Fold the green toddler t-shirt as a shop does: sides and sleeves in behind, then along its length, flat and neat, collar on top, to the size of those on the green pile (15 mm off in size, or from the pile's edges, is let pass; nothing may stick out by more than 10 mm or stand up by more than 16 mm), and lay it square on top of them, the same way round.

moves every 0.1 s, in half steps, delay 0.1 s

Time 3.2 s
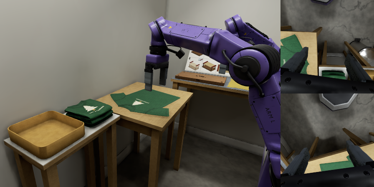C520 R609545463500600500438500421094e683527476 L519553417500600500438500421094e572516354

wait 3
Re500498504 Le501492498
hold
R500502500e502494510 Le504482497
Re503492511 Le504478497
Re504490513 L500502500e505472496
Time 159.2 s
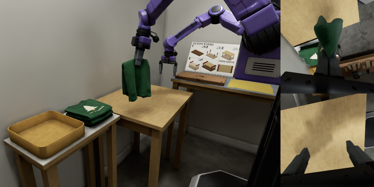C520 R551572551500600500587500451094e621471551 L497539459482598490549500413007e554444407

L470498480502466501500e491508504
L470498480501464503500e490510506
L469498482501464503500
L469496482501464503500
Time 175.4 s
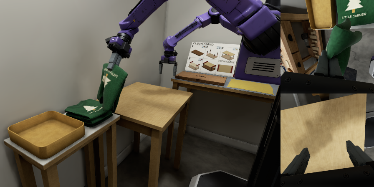C520 R551572551500600500587500451094e621471551 L472540428472581449562556555007e542455406

L564548463522476480500
L559558468522478480504
L549566476518480482500
L535568484516484486500
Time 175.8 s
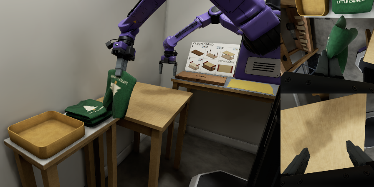C520 R551572551500600500587500451094e621471551 L482546422488589456559542568007e541454397

L524572492513488489500
L515574497511492492500
L512578499510494494500
L509580500509494496500e475542501
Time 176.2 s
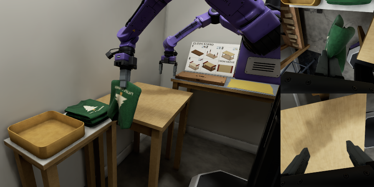C520 R551572551500600500587500451094e621471551 L486557420497592462557533575007e537459392

L508582502507494495500e475544505
L507582504507494495500e476546508
L508580506504496497500
L509576509
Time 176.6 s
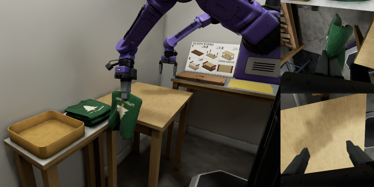C520 R551572551500600500587500451094e621471551 L488570420502594466555528579007e533465393

L512574515498500504500
L513570523495500504500
L516566526
L515558528496500503500
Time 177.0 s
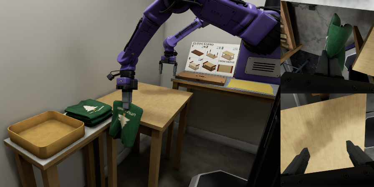C520 R551572551500600500587500451094e621471551 L489582422501594465554529579007e530473397

L512548524
L510534519499500502500
L507522513
L503510506499500502500
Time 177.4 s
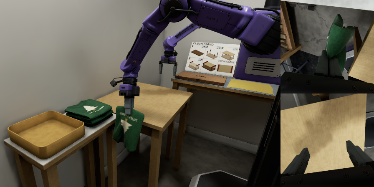C520 R551572551500600500587500451094e621471551 L491590426500593463554530578007e529478402

hold
hold
hold
hold
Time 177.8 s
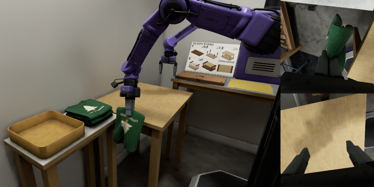C520 R551572551500600500587500451094e621471551 L492592427500593463554531578007e529479403

hold
hold
hold
hold
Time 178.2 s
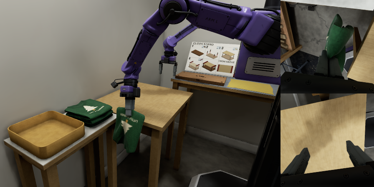C520 R551572551500600500587500451094e621471551 L492592427500593463554531578007e529479403

hold
hold
hold
hold
hold
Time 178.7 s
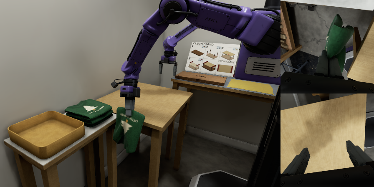C520 R551572551500600500587500451094e621471551 L492592427500593463554531578007e529479403

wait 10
L501502503
L503506506
L505512512497500501500
L510516516496500503500
L511520522496500503500
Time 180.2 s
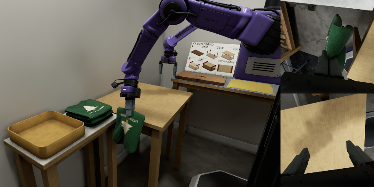C520 R551572551500600500587500451094e621471551 L492592428500593463554531578007e529480404

L512522524495500504500
L513522527495500504500
L515520528495500504500
L517518529495500504500
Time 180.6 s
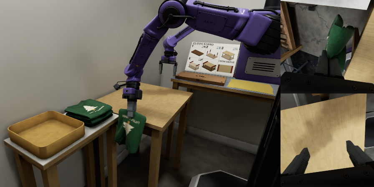C520 R551572551500600500587500451094e621471551 L494596431498592460553534577007e529483408

L519516528495500504500
L518512530494500503500
L519510528494500503500
L520510531493500505500
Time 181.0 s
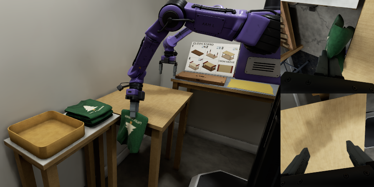C520 R551572551500600500587500451094e621471551 L497598436496591458552538576007e530485413

L520508531493500505500
L522506532493500505500
L522506532493500505500e518510543
L523506530493500505500
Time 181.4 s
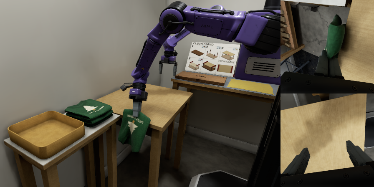C520 R551572551500600500587500451094e621471551 L500600440494589454551542575007e532487419

L522504532493500505500
L522504532493500505500
L522504532494500503500
L522504532494500503500
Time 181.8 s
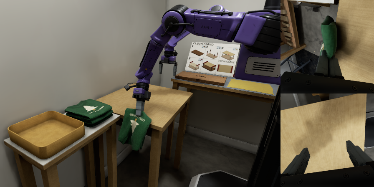C520 R551572551500600500587500451094e621471551 L503601445491587451550546573007e535489425

L521504533
L521504533494500503500
L521502533
L524502532494500503500
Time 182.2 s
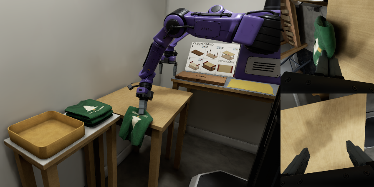C520 R551572551500600500587500451094e621471551 L507601450490585448549550572007e538491429

L522502532495500504500
L520502531495500504500
L518500527496500503500
L516500522496500503500
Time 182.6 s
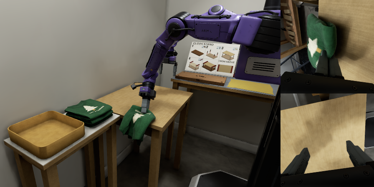C520 R551572551500600500587500451094e621471551 L510602455488583446548553570007e541494434

L511500517
hold
hold
hold
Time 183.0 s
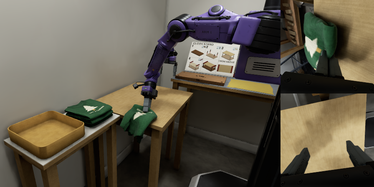C520 R551572551500600500587500451094e621471551 L512602458487582444547555569007e543495436

hold
hold
hold
hold
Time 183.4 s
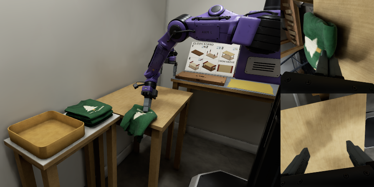C520 R551572551500600500587500451094e621471551 L512602458487582444547555569007e543495436

hold
hold
hold
hold
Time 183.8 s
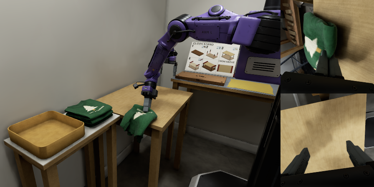C520 R551572551500600500587500451094e621471551 L512602458487582444547554569007e543495436

hold
hold
hold
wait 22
L502500501e492508494
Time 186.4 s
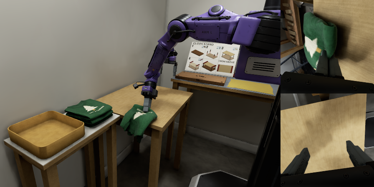C520 R551572551500600500587500451094e621471551 L512602458487582444547554569007e543495436

Le477518475
Le467532456
Le461540449
Le467540451
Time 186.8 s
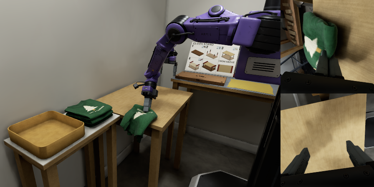C520 R551572551500600500587500451094e621471551 L512602458487582444547555569007e541497434

Le453568426
L498500499500500500500e455578421
Le470572435
Le483564451
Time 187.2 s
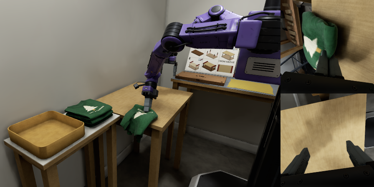C520 R551572551500600500587500451094e621471551 L513602459487582444548554569007e535504425

L498498499e490564459
Le496564460
Le500562464
L499500502
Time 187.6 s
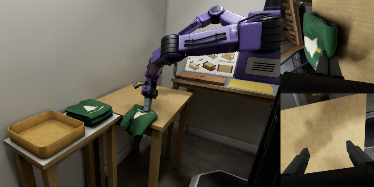C520 R551572551500600500587500451094e621471551 L513602459487582444548554569007e532514418

L502500505499500502500
L507500513
L513502518
L515502523499500502500
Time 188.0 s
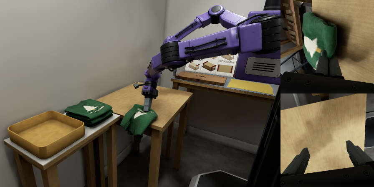C520 R551572551500600500587500451094e621471551 L513602459487582444547555569007e533520416

L518500527496500503500
L519500528
L520500531
L520500531496500503500
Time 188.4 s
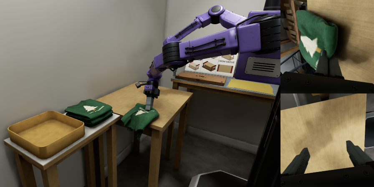C520 R551572551500600500587500451094e621471551 L516602463486581443547557568007e535520420

L520502531
L520502531
L520500531499500502500
L521500529498500504500
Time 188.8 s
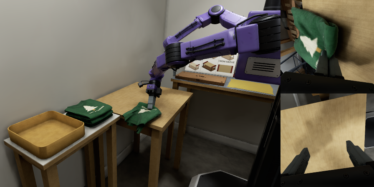C520 R551572551500600500587500451094e621471551 L519602468485580441546558567007e539521425

L521500529
L521500529496500503500
L520500531
L520500531497500501500
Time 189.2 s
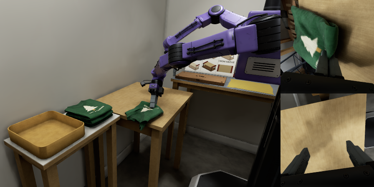C520 R551572551500600500587500451094e621471551 L522602473484579440545560566007e543522430

L520500531
L520500531497500501500
L518502530
L519502528
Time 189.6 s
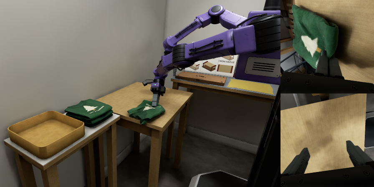C520 R551572551500600500587500451094e621471551 L525602477484578439545561566007e548523436

L517500524499500502500
L514500521
L510500516499502502500
L506500510
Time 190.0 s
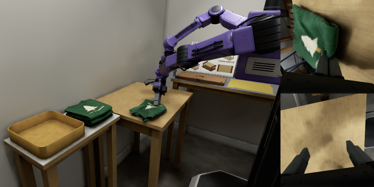C520 R551572551500600500587500451094e621471551 L528602481484577439545561565007e554524441

hold
hold
hold
hold
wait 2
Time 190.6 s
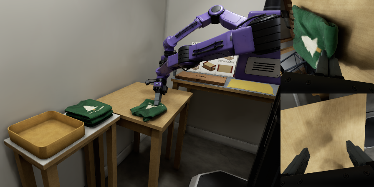C520 R551572551500600500587500451094e621471551 L529603482483577439545562565007e556524442

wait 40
L502498501500500500527
L502496501503500499500
L501494503
L503496504504500497500
L500494504504500497500
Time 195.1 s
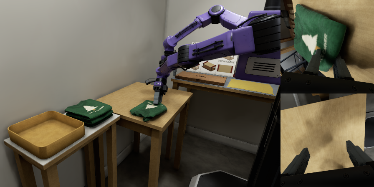C520 R551572551500600500587500451094e621471551 L529602482483577439545561565034e555524441

L501494503504500497500
hold
hold
L500498500
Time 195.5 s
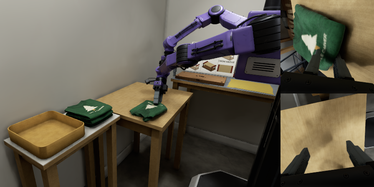C520 R551572551500600500587500451094e621471551 L529601483484579440546559566034e553523441

hold
hold
L504496505504500497500
L509492509508500493500
L513484518514500489500
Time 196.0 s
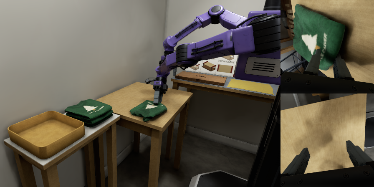C520 R551572551500600500587500451094e621471551 L529601483484579441546559566034e553523440

L515478523521498486500
L517468524526500484500e454490458
L513460523528500481500
L508450515528500481500
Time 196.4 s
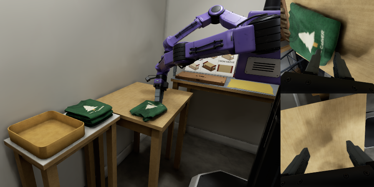C520 R551572551500600500587500451094e621471551 L531598486490585449550549572034e548521437

L503444511525500482500
L501440507523498485500
L500440504523500487500
L497442501521498486500
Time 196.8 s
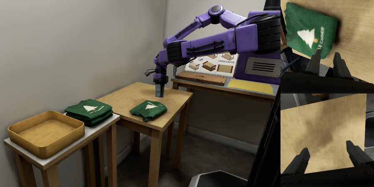C520 R551572551500600500587500451094e621471551 L532590488499592461554533577034e540518429

L495446497518498487500
L491450491517496489500
L485454485514496489500
L480456478514496489500
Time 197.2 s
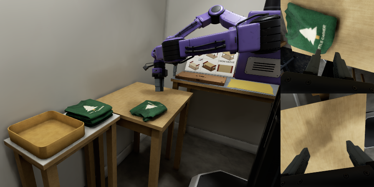C520 R551572551500600500587500451094e621471551 L532581488506596472555521581034e535516421

L474458471514496489500
L471462465514496489500
L467464460516496490500
L467468460514496491500
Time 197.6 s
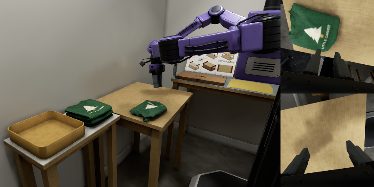C520 R551572551500600500587500451094e621471551 L528575484511597480554511583034e530514412

L468474461513498493500
L473480466510498494500
L478486473507498495500
hold
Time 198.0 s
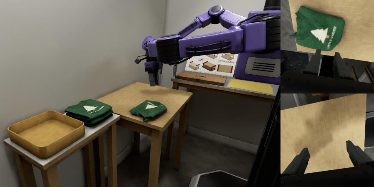C520 R551572551500600500587500451094e621471551 L523570478516598487553503585034e527513403

L493496492
L497498496
hold
hold
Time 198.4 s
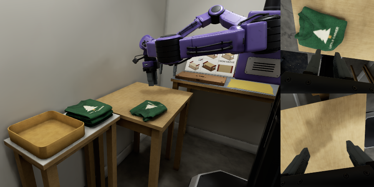C520 R551572551500600500587500451094e621471551 L521569476517598489552500585034e527513400

hold
L497500494501496498540
L493500487499490497540
L487500477498482495540
L481500468499474493531
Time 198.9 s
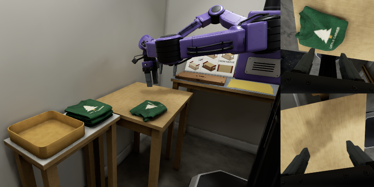C520 R551572551500600500587500451094e621471551 L520569475519598489550500587074e527513399

L475502458498466490500
L471504451499460488500
L470506449497458487500
L469508450499456488500
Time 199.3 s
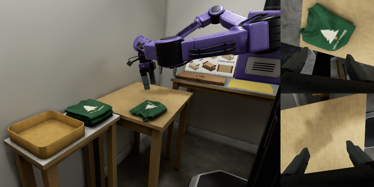C520 R551572551500600500587500451094e621471551 L516569469525596493533498594094e526515394

L469508450497456487500
L471510451497456487500
L471510451497456487500
L473512452499456488500
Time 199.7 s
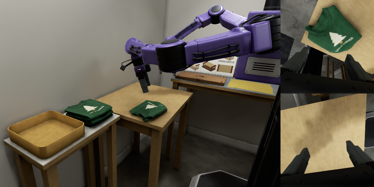C520 R551572551500600500587500451094e621471551 L512571461533594499510498600094e527517386

L474514455499456488500e511524456
L474514455499456488500
L475514458500456487500
L476514459501458485500
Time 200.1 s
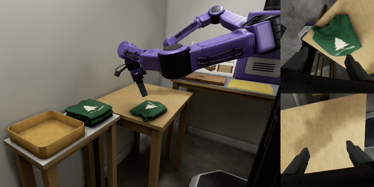C520 R551572551500600500587500451094e621471551 L507573454538592507486499599094e528520379

L479516462506460483500
L479520462512462481500
L481524463515462481500
L480526465515462479500
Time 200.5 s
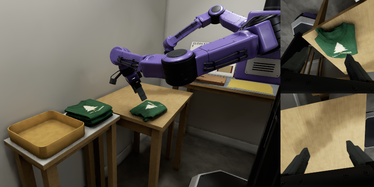C520 R551572551500600500587500451094e621471551 L504576448544588519464498593094e530523372

L480528465515462479500
L482532466517462480500
L482536466517462480500
L483540467517462480500e525520465
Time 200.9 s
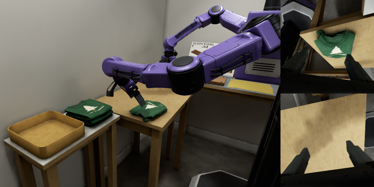C520 R551572551500600500587500451094e621471551 L501580443548580536445495584094e534527366

L483542468517462480500e521512468
L483544468517462480500e518508469
L484546469515462479500e516508472
L484548469515462479500e516510477
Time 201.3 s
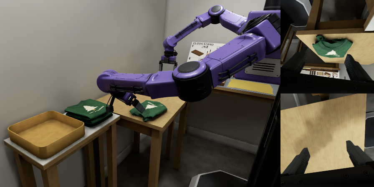C520 R551572551500600500587500451094e621471551 L498587438548570553429496570094e537530361

L485546472515464481500
L486542475513468484500
L490534481511474488500e512510490
L493526487509480491500e506504492
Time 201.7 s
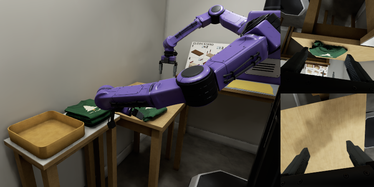C520 R551572551500600500587500451094e621471551 L495594434543561566417499555094e540532358

L496516491
hold
L499502497501498498500
hold
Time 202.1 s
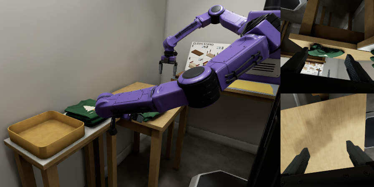C520 R551572551500600500587500451094e621471551 L495596432540558571413500550094e541532356

L500500500
hold
L502500501500500500486
L503494504496504503500
L503484506495508506500
